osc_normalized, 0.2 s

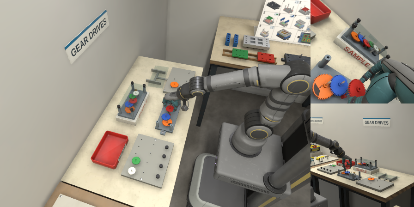R 443 0 74, 0 0 -100, 97 -25 0, 19, tips 13 17 104, 13 60 105, 5 37 55. Base. Camera 317 586 791, 21 -62 -75, -95 -31 -1

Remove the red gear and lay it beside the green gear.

[0.047, 0.152, 0.040, 0.000, 0.000, 0.000, 0.89, 0.000, 0.000, 0.000, 0.000, 0.000, 0.000, 0.000, 0.003, -0.006, 0.000, 0.000, 0.000]
